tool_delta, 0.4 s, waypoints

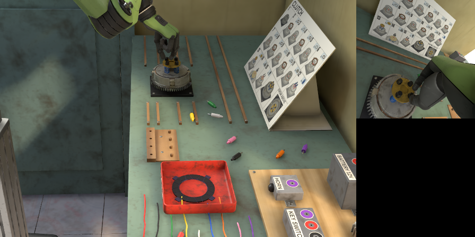R -14 694 1503, 3 100 -4, 94 -4 -34, 3, tips 13 34 124, 16 59 125, 7 44 66, -10 41 58. Base. Camera 814, 2 53 85, 100 -3 0

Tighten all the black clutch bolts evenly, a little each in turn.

R521492499503500484501t502498501i500501500m500498505r500499507 B500500499
